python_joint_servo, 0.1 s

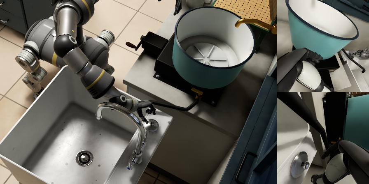R joints -18 124 12 81 21 32 22, 754 -415 375, 70 -10 -71, 15 99 0, 28, tips 13 11 105, 13 66 105, 5 37 63, -8 34 56, -18 33 50. L joints 91 42 -27 126 86 -85 98, 578 60 568, -21 -84 -50, -94 3 35, 81, tips 13 10 103, 18 -89 104, 3 -89 105, -11 -90 102, -24 -88 86. Torso joints 137. Camera 992 -1266 1896, -19 52 -84, 88 47 9
right.servo_j([-0.313, 2.169, 0.208, 1.421, 0.362, 0.563, 0.379])
right.gripper.move(0.028)
right.move_thumb(0.013, 0.011, 0.105)
right.move_index(0.013, 0.066, 0.105)
right.move_middle(0.005, 0.037, 0.063)
right.move_ring(-0.008, 0.034, 0.056)
right.move_little(-0.018, 0.033, 0.050)
left.servo_j([1.587, 0.740, -0.467, 2.192, 1.494, -1.483, 1.705])
left.gripper.move(0.081)
left.move_thumb(0.013, 0.010, 0.103)
left.move_index(0.018, -0.089, 0.104)
left.move_middle(0.003, -0.089, 0.105)
left.move_ring(-0.011, -0.090, 0.102)
left.move_little(-0.024, -0.088, 0.086)
torso.move(0.137)

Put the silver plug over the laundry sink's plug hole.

right.servo_j([-0.440, 2.167, 0.292, 1.356, 0.389, 0.566, 0.328])
right.gripper.move(0.021)
right.move_thumb(0.013, 0.019, 0.104)
right.move_index(0.013, 0.057, 0.104)
right.move_middle(0.005, 0.037, 0.062)
right.move_ring(-0.008, 0.034, 0.055)
left.servo_j([1.587, 0.741, -0.466, 2.193, 1.495, -1.483, 1.705])
